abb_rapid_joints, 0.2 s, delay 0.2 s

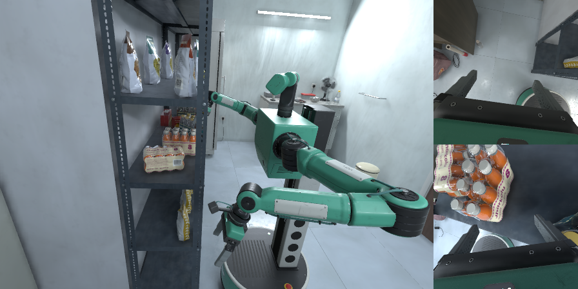R joints 49 83 -29 124 100 -74 19, 495 -359 1088, 43 39 -81, 40 -89 -22, 110. L joints 76 109 -82 129 -98 62 -158, 396 531 950, 39 0 -92, -1 -100 -1, 110. Torso joints 595. Base. Camera 464 1050 1518, -7 -92 -38, -100 5 6
T_ROB_R: MoveAbsJ [49.0,83.4,-28.6,123.8,100.0,-73.9,19.2], vmax, fine, tool0;
T_ROB_R: g_MoveTo 110.0;
T_ROB_L: MoveAbsJ [76.0,109.3,-81.9,128.6,-98.3,61.5,-158.2], vmax, fine, tool0;
T_ROB_L: g_MoveTo 110.0;
Set_torso [595.5];
Set_base [0.0,0.0,0.0];

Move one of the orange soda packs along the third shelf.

T_ROB_R: MoveAbsJ [52.4,77.1,-30.2,126.2,95.5,-82.2,30.1], vmax, fine, tool0;
T_ROB_L: MoveAbsJ [76.0,109.2,-81.9,128.4,-98.3,61.6,-158.2], vmax, fine, tool0;
Set_base [0.1,0.0,0.0];
